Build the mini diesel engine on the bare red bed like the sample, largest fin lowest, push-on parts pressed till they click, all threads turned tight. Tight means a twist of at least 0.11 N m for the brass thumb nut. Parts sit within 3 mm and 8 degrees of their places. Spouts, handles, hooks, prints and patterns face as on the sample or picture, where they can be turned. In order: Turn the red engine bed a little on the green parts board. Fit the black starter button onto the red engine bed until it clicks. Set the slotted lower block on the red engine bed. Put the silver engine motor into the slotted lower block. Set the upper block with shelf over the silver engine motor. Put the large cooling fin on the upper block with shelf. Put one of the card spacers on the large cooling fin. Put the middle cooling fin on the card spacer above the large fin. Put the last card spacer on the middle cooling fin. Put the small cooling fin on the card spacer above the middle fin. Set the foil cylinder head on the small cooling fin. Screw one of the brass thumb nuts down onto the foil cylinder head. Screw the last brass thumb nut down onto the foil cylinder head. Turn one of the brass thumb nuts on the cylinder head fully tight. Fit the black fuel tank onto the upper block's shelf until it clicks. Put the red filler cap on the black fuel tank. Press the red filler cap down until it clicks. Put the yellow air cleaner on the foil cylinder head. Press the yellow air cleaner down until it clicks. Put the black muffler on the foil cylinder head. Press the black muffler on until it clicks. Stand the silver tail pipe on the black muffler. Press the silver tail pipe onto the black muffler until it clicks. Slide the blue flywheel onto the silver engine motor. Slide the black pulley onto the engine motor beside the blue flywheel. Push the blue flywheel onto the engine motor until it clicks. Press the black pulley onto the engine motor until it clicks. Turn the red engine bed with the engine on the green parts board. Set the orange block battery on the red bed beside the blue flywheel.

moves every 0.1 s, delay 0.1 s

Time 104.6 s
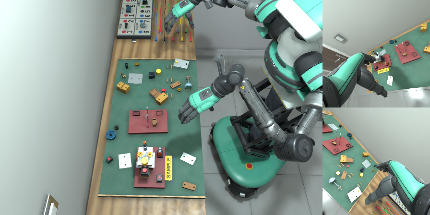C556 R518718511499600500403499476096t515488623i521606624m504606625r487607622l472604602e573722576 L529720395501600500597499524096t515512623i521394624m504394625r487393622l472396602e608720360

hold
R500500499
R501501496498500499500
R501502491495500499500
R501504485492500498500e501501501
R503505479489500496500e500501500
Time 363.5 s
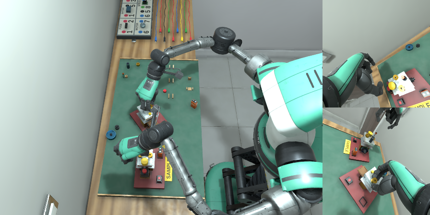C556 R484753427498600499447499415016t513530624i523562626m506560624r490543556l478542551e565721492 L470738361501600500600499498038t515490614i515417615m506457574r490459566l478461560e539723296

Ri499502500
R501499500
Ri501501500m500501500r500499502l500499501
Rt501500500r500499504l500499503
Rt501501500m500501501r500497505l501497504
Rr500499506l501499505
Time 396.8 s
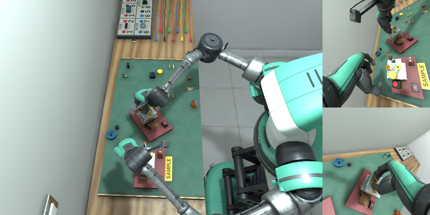C556 R476752422499600499444500583012t515532624i523559626m507559625r490542556l478542551e545708467 L471745363501600500548499412038t515490614i515417615m506457574r490459566l478461560e540730294

R501499499500491500500t501506498i500497499m500497499e504495506
R500499499500473500500t500499500i500501500m500501500
R500498499500455500500t500498500
R500497500500445500500t500498500i499501500m500502500
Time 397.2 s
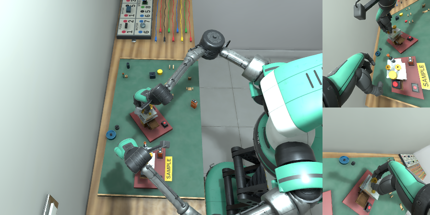C556 R476752422499600500419500558015t515531624i524561626m507561626r490542556l478542551e550708475 L471745363501600500548500412038t515490614i515417615m506457574r490459566l478461560e540730294

R501498500500443500500t500498500i499502500e528509537
R501498500500443500500t500498500m500501500
R501499500500443500500t500499500m500501499
R500500501500445500500t500501500e515512516
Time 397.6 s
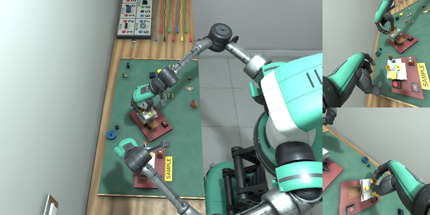C556 R476751422499600501402499482019t515529624i523563626m507563626r490542556l478542551e560712487 L471745363501600500548500412038t515490614i515417615m506457574r490459566l478461560e540730294

R499500501499447500500t500501500
R499500500499448500500
R500501500499448500500i501501499m500501500r500499502l501498502
R500501500500447500500l500499502
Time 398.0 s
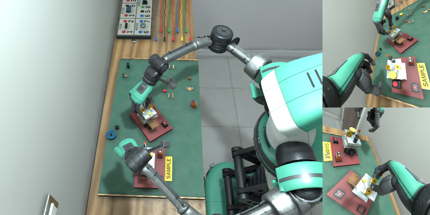C556 R476751422498600500440499420018t515530624i523563626m507563625r490542557l478542552e559717487 L471745363501600500548499412038t515490614i515417615m506457574r490459566l478461560e540730294

R500501500500445500500m500501501r500498506l501498505e474506472
R500502500500443500500r500500504l500499504
R500501500500443501500r500499503l500500503
R500501499500456500500r500500502l500500502
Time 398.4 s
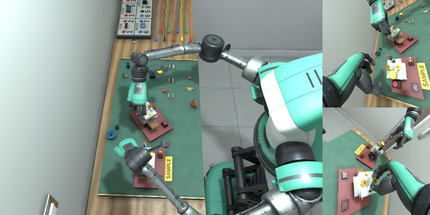C556 R476752422498600499513499401019t515530624i524564625m507564626r490541562l478540556e547719473 L471745363501600500548499412038t515490614i515417615m506457574r490459566l478461560e540730294

R501500499500478500500r500500502
R501499500501494500500r500500502l500500502
Rr500500502
Ri500501500m500499499r500500502l501499502
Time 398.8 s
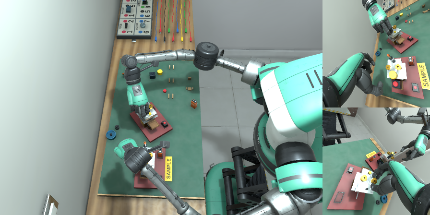C556 R476752422498600498533499405020t515529624i524564625m507564626r490540564l478540558e544719466 L471745363501600500548499412038t515490614i515417615m506457574r490459566l478461560e540730294

Rt500505500i500496500m500494499
Ri500496500m500495500
R500500500500501500500t500499500m500496500
R501500500500502500500i500496500m499501500
